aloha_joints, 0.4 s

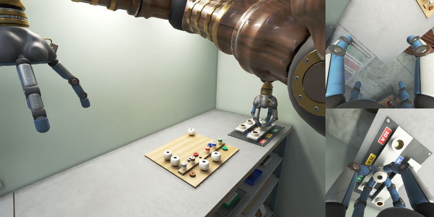R joints 99 90 -105 116 83 -76 30, 446 -606 76, -1 0 -100, 98 -21 -1, 36, tips 0 -28 179, 28 0 178, 0 28 179, -28 0 178. L joints -31 108 78 108 -111 -95 10, 578 453 392, 0 0 -100, 0 -100 0, 195, tips 0 110 179, 110 0 179, 0 -110 179, -110 0 179. Torso joints 317. Base. Camera 95 468 501, 74 -61 -30, -65 -76 -5
[-0.540, 1.891, 1.364, 1.883, -1.939, -1.660, 0.177, 1.00, 0.000, 0.110, 0.179, 0.110, 0.000, 0.179, 0.000, -0.110, 0.179, -0.110, 0.000, 0.179, 1.724, 1.572, -1.839, 2.027, 1.450, -1.334, 0.532, 0.18, 0.000, -0.028, 0.179, 0.028, 0.000, 0.178, 0.000, 0.028, 0.179, -0.028, 0.000, 0.178, 0.317, 0.000, 0.000, 0.000]

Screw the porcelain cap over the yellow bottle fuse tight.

[-0.540, 1.888, 1.368, 1.886, -1.936, -1.657, 0.176, 1.00, 0.000, 0.110, 0.179, 0.110, 0.000, 0.179, 0.000, -0.110, 0.179, -0.110, 0.000, 0.179, 1.737, 1.529, -1.813, 2.025, 1.424, -1.373, 1.287, 0.11, 0.000, -0.016, 0.173, 0.012, 0.001, 0.170, -0.001, 0.009, 0.170, -0.013, 0.000, 0.171, 0.320, 0.000, 0.000, 0.000]
